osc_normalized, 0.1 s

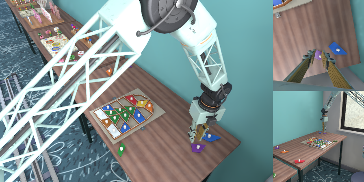R 848 -111 71, 0 2 -100, 91 -41 -1, 30. Base. Camera 278 -363 863, 45 60 -66, 80 -60 0

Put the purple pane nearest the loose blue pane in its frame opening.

[0.001, -0.047, -0.019, 0.001, 0.005, 0.012, 0.66, 0.000, 0.000, 0.000]
